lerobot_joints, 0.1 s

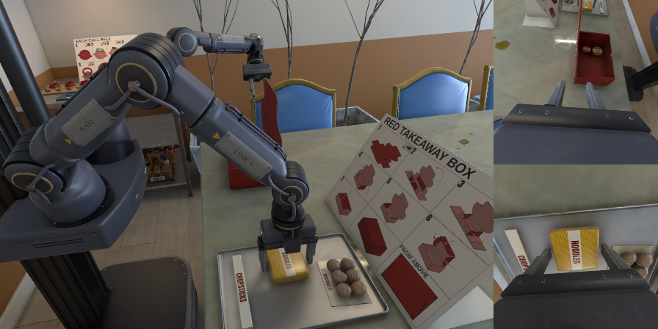R joints 7 52 -15 78 -10 45 -100, 549 -333 24, 0 0 -100, 100 1 0, 98. L joints 19 59 -17 32 -143 -103 65, 609 322 212, -3 -72 -69, -100 2 2, 40. Torso joints 495. Base. Camera 421 -770 571, 9 85 -52, 99 -14 -5
{"right_j1.pos": 6.5, "right_j2.pos": 52.5, "right_j3.pos": -15.5, "right_j4.pos": 78.3, "right_j5.pos": -9.5, "right_j6.pos": 44.9, "right_j7.pos": -99.8, "right_grip.pos": 89, "left_j1.pos": 18.6, "left_j2.pos": 59.1, "left_j3.pos": -16.7, "left_j4.pos": 31.9, "left_j5.pos": -142.8, "left_j6.pos": -103.0, "left_j7.pos": 64.6, "left_grip.pos": 37, "t1.pos": 494.6, "forward.pos": 0.0, "left.pos": 0.0, "turn_left.pos": 0.0}

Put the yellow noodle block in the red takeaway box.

{"right_j1.pos": 6.5, "right_j2.pos": 52.4, "right_j3.pos": -15.5, "right_j4.pos": 78.4, "right_j5.pos": -9.6, "right_j6.pos": 44.9, "right_j7.pos": -99.8, "right_grip.pos": 86, "left_j1.pos": 18.6, "left_j2.pos": 59.1, "left_j3.pos": -16.7, "left_j4.pos": 31.9, "left_j5.pos": -142.8, "left_j6.pos": -103.0, "left_j7.pos": 64.6, "left_grip.pos": 37, "t1.pos": 494.6, "forward.pos": 0.0, "left.pos": 0.0, "turn_left.pos": 0.0}
